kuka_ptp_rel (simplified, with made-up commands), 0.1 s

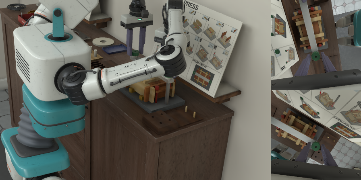R joints 114 30 -88 87 -70 104 -147, 466 -140 164, 0 0 -100, 45 -89 0, 45. L joints 144 16 -129 89 -38 79 140, 442 94 163, 0 0 -100, -100 -1 0, 45. Torso joints 355. Base. Camera -438 -1458 913, 44 77 -46, 88 -48 5

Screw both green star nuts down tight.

R: PTP_REL {A1 -0.08, A2 0.02, A3 0.12, A4 0.02, A5 -0.09, A6 0.05, A7 -0.88}
R: GRIP(6.4)
L: PTP_REL {A1 0.15, A2 -0.19, A3 -0.23, A4 -0.01, A5 0.22, A6 -0.15, A7 1.13}
L: GRIP(4.8)
